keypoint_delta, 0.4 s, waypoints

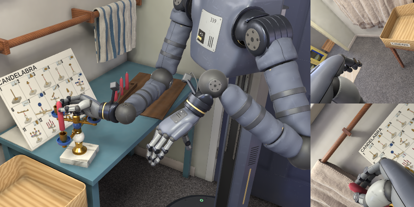R -304 590 1000, -92 3 -40, -40 0 92, 13, tips 16 30 125, 24 57 126, 6 59 125, -10 43 56, -22 42 51. L 54 570 741, 0 100 0, 92 0 40, 96, tips 15 12 123, 21 -105 124, 4 -107 125, -13 -107 122, -28 -104 102. Base. Camera 882, 1 49 87, 100 -3 0

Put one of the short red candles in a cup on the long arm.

R501511502494499511504500487t503513497i498493498m500497499r500500500l500500500 L500500500t500500500i500500500m500501499
